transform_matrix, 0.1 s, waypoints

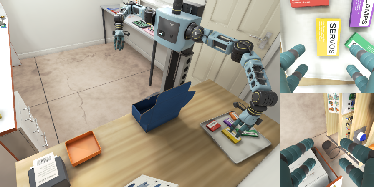R 380 -240 952, 35 45 -82, 18 83 53, 40, tips 19 -28 131, 19 28 131, -19 27 131, -19 -28 131. L 294 729 865, 0 0 -100, -99 17 0, 68, tips 19 42 131, 19 -42 131, -19 -41 131, -19 42 131. Base. Camera 1030 749 1513, -51 -55 -66, -76 64 5
right matrix: -0.918 0.181 0.353 0.380 0.335 0.828 0.449 -0.240 -0.211 0.530 -0.821 0.952; gripper: 0.040; thumb: 0.019 -0.028 0.131; index: 0.019 0.028 0.131; middle: -0.019 0.027 0.131; ring: -0.019 -0.028 0.131
left matrix: -0.170 -0.986 -0.002 0.294 -0.986 0.169 0.004 0.729 -0.003 0.002 -1.000 0.865; gripper: 0.068; thumb: 0.019 0.042 0.131; index: 0.019 -0.042 0.131; middle: -0.019 -0.041 0.131; ring: -0.019 0.042 0.131
base: 0.000 0.000 0.000

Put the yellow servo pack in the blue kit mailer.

right matrix: -0.919 0.178 0.351 0.380 0.332 0.828 0.451 -0.240 -0.211 0.531 -0.821 0.952; middle: -0.019 0.028 0.131
left matrix: -0.170 -0.986 -0.002 0.295 -0.986 0.170 0.004 0.729 -0.004 0.002 -1.000 0.850; middle: -0.019 -0.042 0.131
base: 0.000 0.000 -0.001
